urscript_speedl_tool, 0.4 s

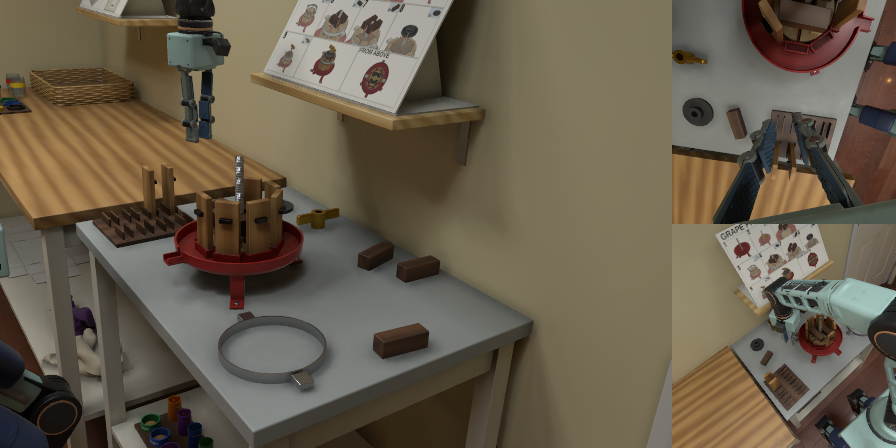R -252 314 1252, 0 100 0, -49 0 -87, 26. Base. Camera 550, 2 37 93, 100 -5 0

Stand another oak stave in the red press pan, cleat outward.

speedl(in_tool([-0.238, -0.030, 0.036, 0.01, -0.01, 0.57]), a=5)
rq_move(207)
set_base([0.000, 0.000, 0.000])
